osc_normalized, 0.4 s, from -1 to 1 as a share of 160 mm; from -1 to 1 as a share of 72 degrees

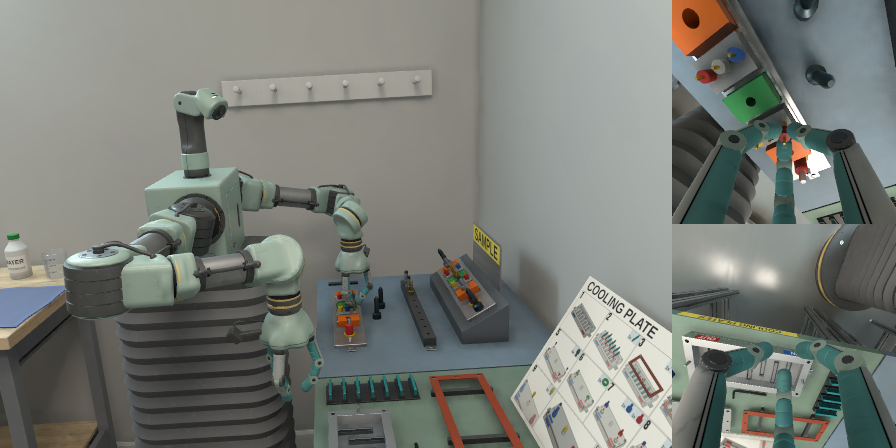R 259 -463 985, 0 0 -100, 31 95 0, 30, tips 0 -22 147, 20 12 147, -20 12 147. L 397 75 920, -1 0 -100, 100 0 -1, 8, tips 0 12 146, 10 -5 146, -10 -6 146. Base. Camera 347 -1332 1502, 1 97 -25, 100 -2 -6

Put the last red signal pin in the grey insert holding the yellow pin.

[0.000, 0.000, 0.000, 0.000, 0.000, 0.000, 0.58, 0.000, 0.000, 0.000, 0.000, 0.000, 0.000, 0.000, 0.000, 0.000, -0.004, -0.005, -0.056, 0.000, 0.000, 0.000, 1.00, 0.000, 0.000, 0.000, 0.000, 0.000, 0.000, 0.000, 0.000, 0.000, 0.000, 0.000, 0.000]
